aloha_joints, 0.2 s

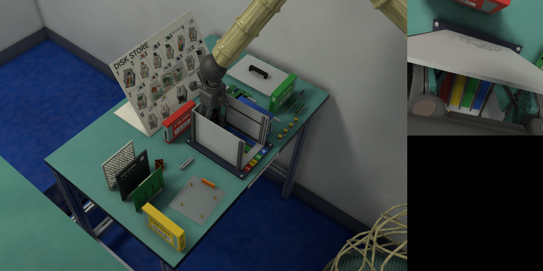R joints 127 25 9 96 -41 -37 54, 768 -362 96, 0 -1 -100, -56 -83 1, 79. Torso joints 696. Base. Camera 699 627 1187, 6 -63 -77, -99 -10 0
[2.213, 0.433, 0.159, 1.683, -0.707, -0.640, 0.940, 0.71, 0.696, 0.000, 0.000, 0.000]

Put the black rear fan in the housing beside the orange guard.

[2.208, 0.433, 0.159, 1.681, -0.706, -0.637, 0.939, 0.62, 0.696, 0.000, 0.000, 0.000]
